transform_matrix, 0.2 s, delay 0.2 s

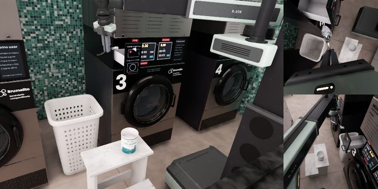R 485 646 1076, 21 -18 -96, -85 -52 -8, 7. Camera -522 1054 1331, 75 -50 -43, -52 -85 8
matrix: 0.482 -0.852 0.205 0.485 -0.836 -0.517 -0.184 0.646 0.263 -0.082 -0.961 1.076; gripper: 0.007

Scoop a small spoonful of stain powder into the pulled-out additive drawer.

matrix: 0.259 -0.948 0.184 0.559 -0.930 -0.296 -0.218 0.646 0.261 -0.114 -0.958 1.078; gripper: 0.000
